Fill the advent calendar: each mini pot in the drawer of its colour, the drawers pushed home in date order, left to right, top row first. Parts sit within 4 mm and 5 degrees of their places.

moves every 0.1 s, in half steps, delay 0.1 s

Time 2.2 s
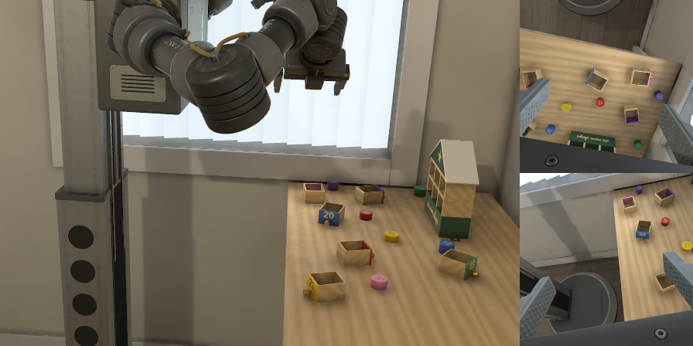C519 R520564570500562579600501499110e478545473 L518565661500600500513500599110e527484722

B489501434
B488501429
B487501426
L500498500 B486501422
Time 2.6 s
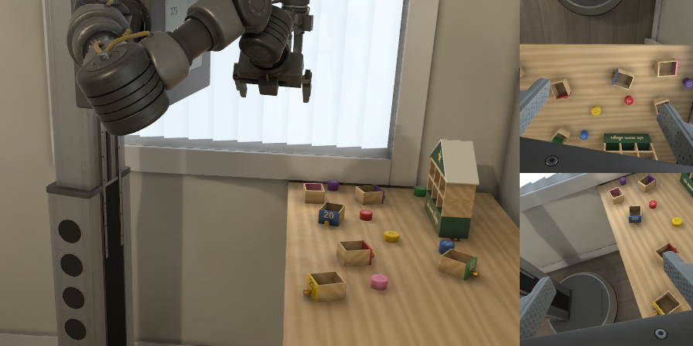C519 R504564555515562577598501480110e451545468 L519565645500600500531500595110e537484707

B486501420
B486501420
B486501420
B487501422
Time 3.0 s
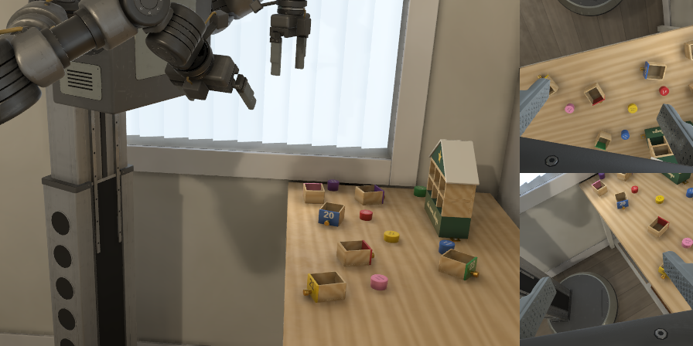C519 R475564539535562570589501454110e395545471 L514564621500600500556500583110e549484672

B488501425
B488501428
B488501433
L500500502 B489501440
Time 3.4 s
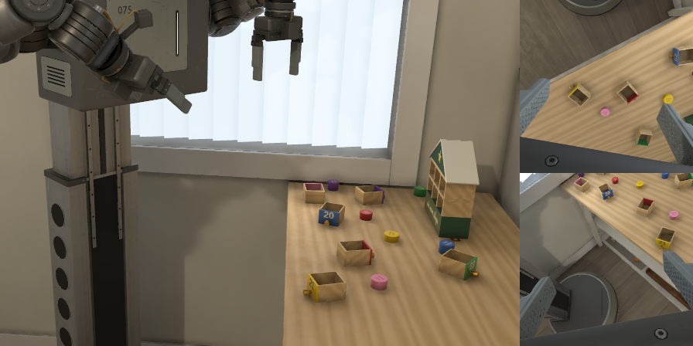C519 R450564532550562561577501436110e357545484 L506564604500600500573500568110e551484646

B491501446
B492501454
B493501460
B495500470
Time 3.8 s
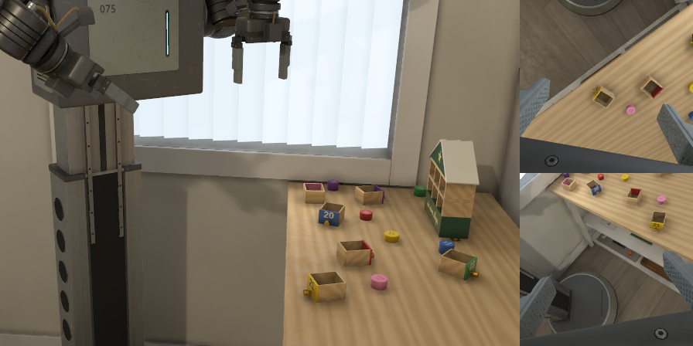C519 R433564531558562553567501426110e337545494 L499564594500600500581500558110e550484632

L502500502 B497500479
R504500501 B498500488
hold
hold
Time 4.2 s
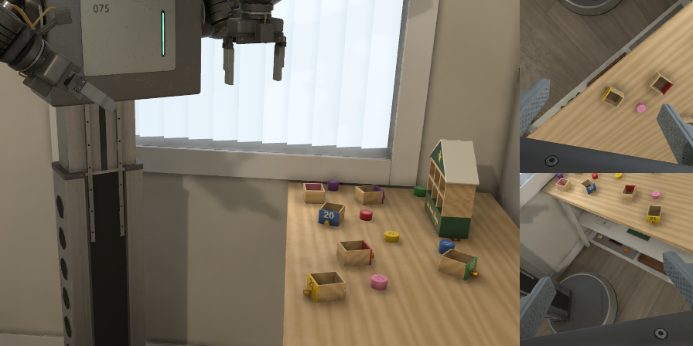C519 R427564532561562550563501422110e327545501 L496564591500600500585500553110e548484623

hold
hold
hold
hold
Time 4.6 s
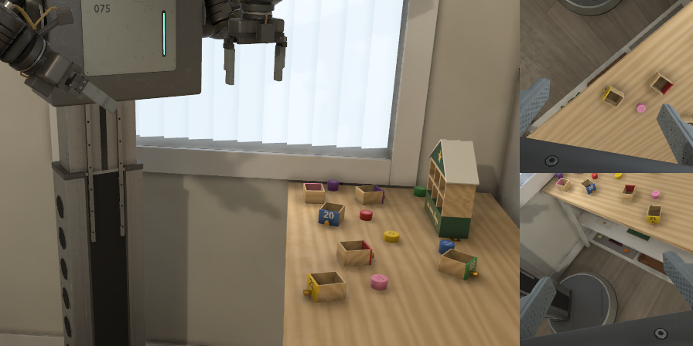C519 R427564531561562550563501422110e327545501 L496564591500600500585500553110e548484624

R500506500e500506500 L500506500e500506500
R500518500e500518500 L500518500e500518500
R500534500e500534500 L500534500e500534500
R500546500e500546500 L500546500e500546498
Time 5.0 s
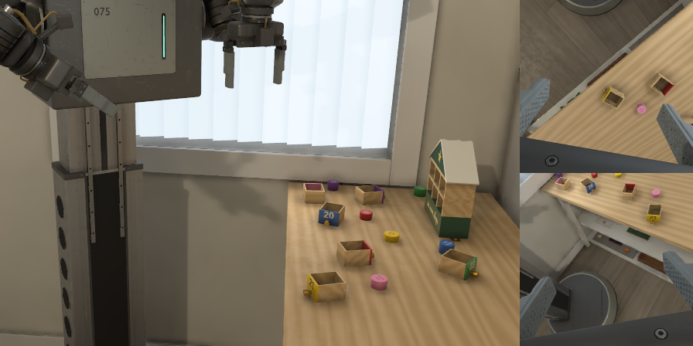C519 R427568532560562550563501422110e327549501 L496568591500600500585500553110e548488623

R500556500e498552502 L500556500e503552494
R500552500e500546502 L500552500e501548496
R500546500e500544500 L500546500e500544498
R500540500e500542500 L500540502e500542500
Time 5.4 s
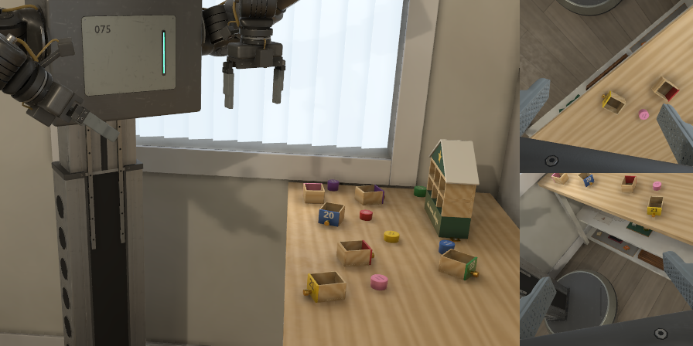C519 R427579531560562550563501423110e327559501 L496579591500600500585500553110e549498623

R500536500e500540500 L500538502e500540502
R500540500e500540500 L500542500e500542502
R500544500e500544500 L500544500e500544500
R500542500e500542500 L500540500e500542502
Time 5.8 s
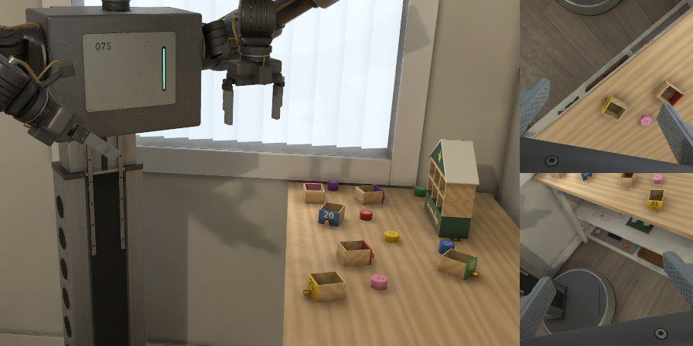C519 R427588531561562550563501422110e327568501 L496588591500600500585500553110e549507623

R500530500e502536498 L500528500e499534508
L500514500e499518508
Le500504502
R500500502
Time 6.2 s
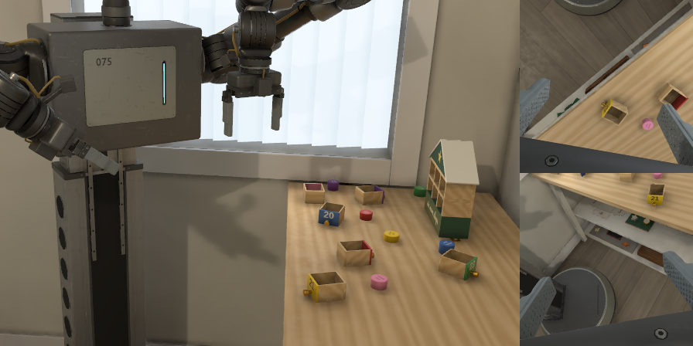C519 R427591531561562550563501422110e327572501 L496592591500600500585500553110e548512624

hold
hold
hold
L515508505500492500460e505500515
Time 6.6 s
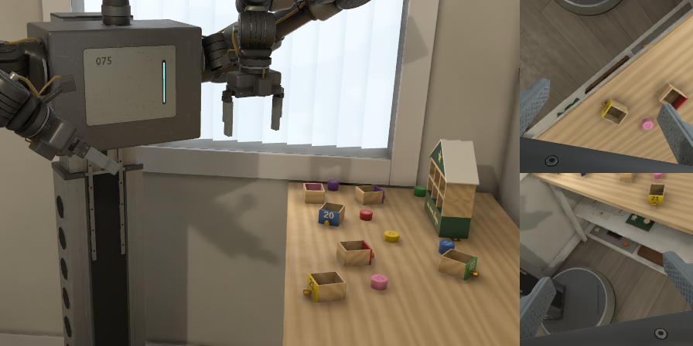C519 R427592531561562550563501422110e327572501 L496592591500600500585500553110e548512623

L535518508500480500460e512498535
L567534514500462500460e524504557
L594546519500446500460e532512573
L610556524500436500465e543534579
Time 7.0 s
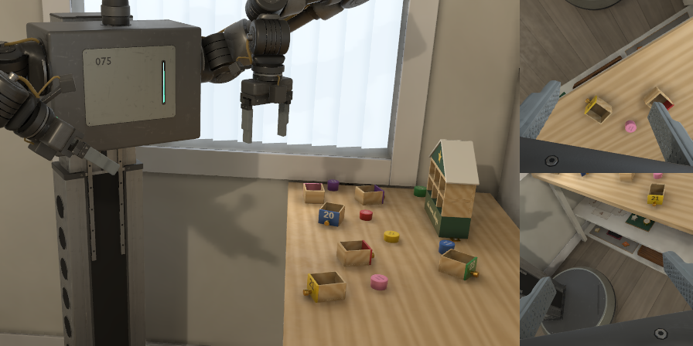C519 R427591531561562550563501422110e327572501 L509598593500600500568500573076e553513634

L615558525498434500500e539542576
L617560525500434498500e540548572
L618560523500432498500e539558568
L618560523500432498500e535566563
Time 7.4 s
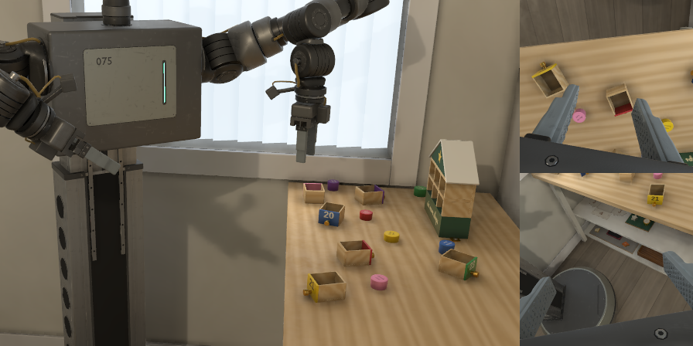C519 R427591531561562550563501422110e327572501 L533611598499600500527500596055e561523649

L618560523500432498500e528562558
L617560525500432498500e521558551
L617558525500432498500e517554544
L618558523500432498500e516556537
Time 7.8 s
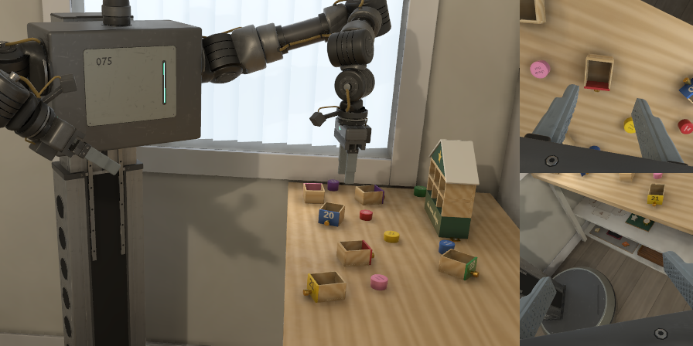C519 R427592531561562550563501422110e327572501 L557623603499600500478500598055e566536660

L616560523500432498500e512552522
L616560523500432498500e509542516
L618560523498432498500e508538503
L620558521498432498500
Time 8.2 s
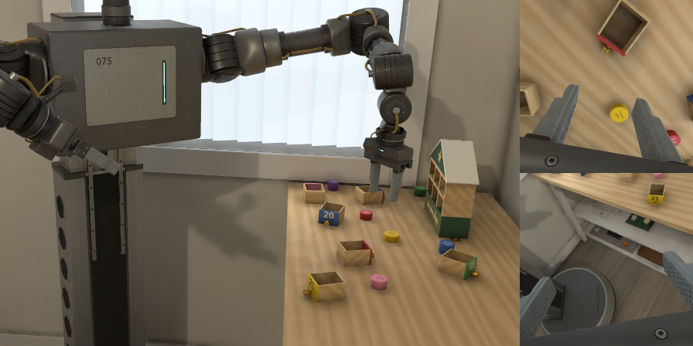C519 R427591531561562550563501422110e327572501 L581636608499600500435499576055e568545663

L618558521500432498500e508544477
L616558521500432498500e508550467
L616560521500432498500e508558457
L612556520498436498500
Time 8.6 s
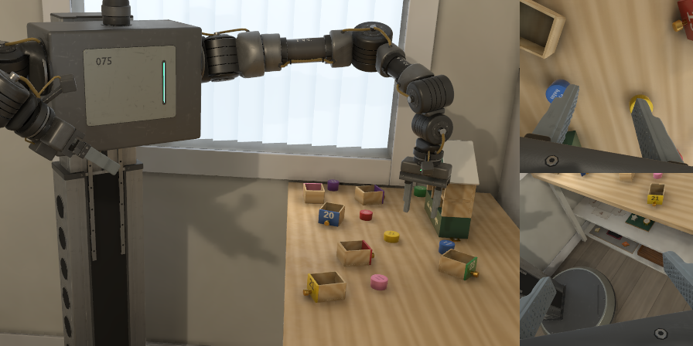C519 R427592531561562550563501422110e327572501 L606648613499600501407499536055e570555656

L600554518498442498500
L566548508500462498500
R500500500 L529542499500484498500
L505526497
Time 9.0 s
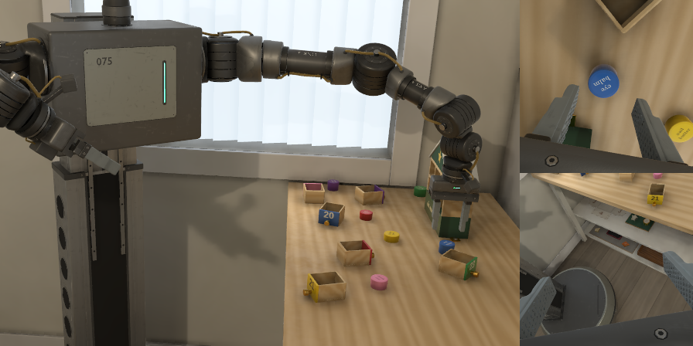C519 R428592531560562550563501422110e327572501 L620659616500600501400499508055e569566643

L500510498
hold
hold
hold
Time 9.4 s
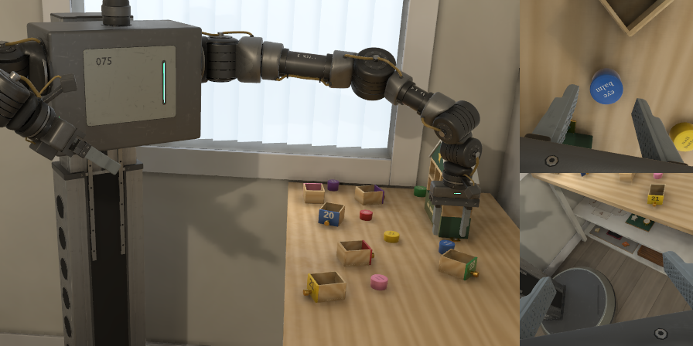C519 R427591532561562550563501422110e327572501 L620660616500600500400500508055e569567643

hold
L500514500500498500500
L500526502
L500532500
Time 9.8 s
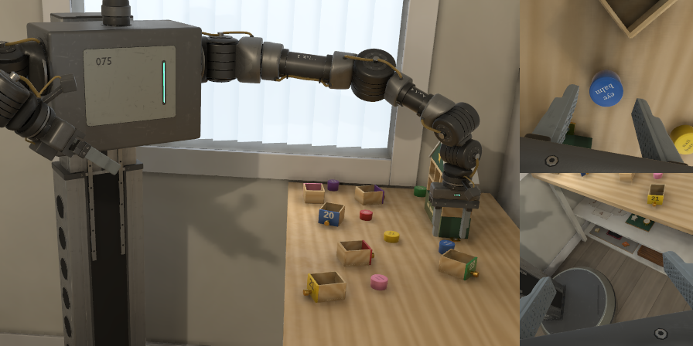C519 R427591532561562550563501422110e327572501 L620663616500600500400500507055e569569642

R500500500 L500530500
L498520500
L500506500498500500500
hold
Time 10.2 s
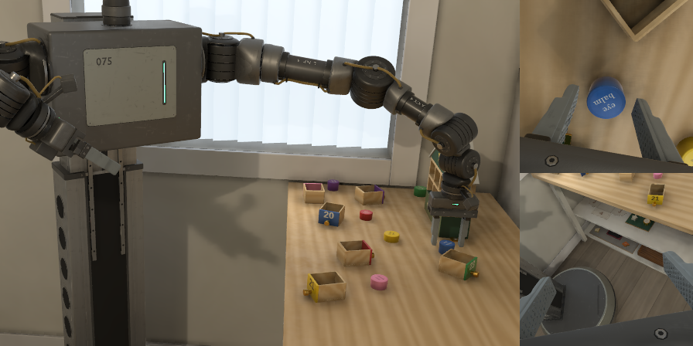C519 R427592531561562550563501422110e327572501 L620667616500600500400500507055e569571642

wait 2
L500500500500500500460
L500500500500500500460
L498500500500500500460
L498500500500500500460
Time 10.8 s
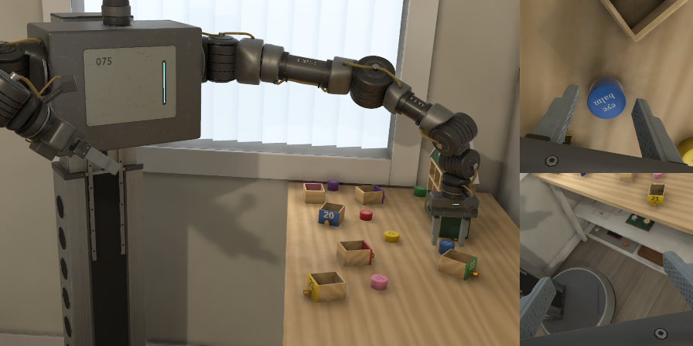C519 R427592531561562550563501422110e327572501 L620667616500600500400500507043e569571642

L500498500500500500463
hold
L500490500
L500476500
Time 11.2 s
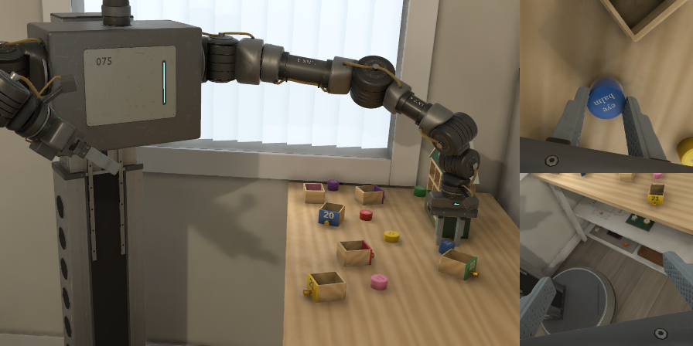C519 R427592531561562550563501422110e327572501 L620667616500600500400500507035e569571642

L498446502500498500500
L491414505500496500500
L466412520502486502500
L430438540501470504500
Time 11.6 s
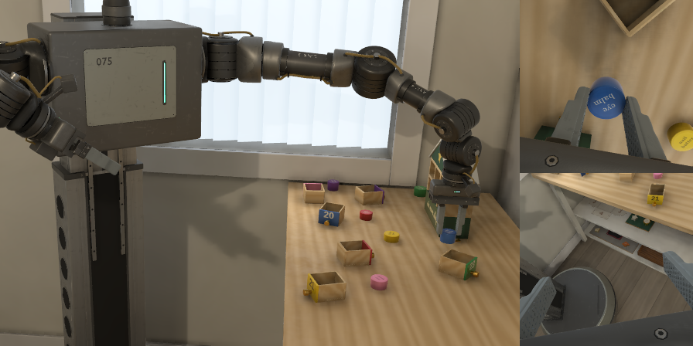C519 R428592531560562550563501423110e327572501 L619654616500600499400500505035e570561651

L403468556499456504500
L391490564499452504500
L386500567499450504500
L385504565499448504500
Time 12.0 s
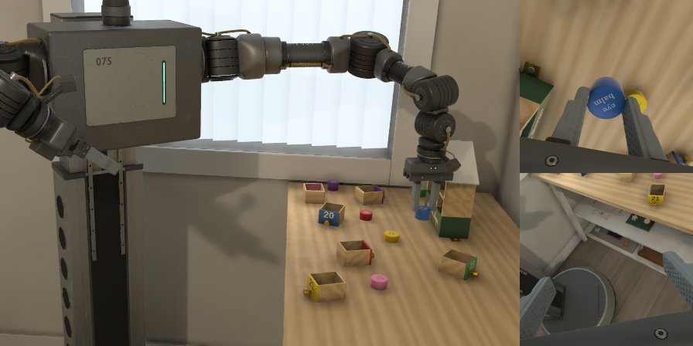C519 R427591532560562550563501423110e327572501 L599648628499600499403499475035e567560679

L386506567499444506500
L390506572499440506500
L393506578499436506500
L394508581497434506500
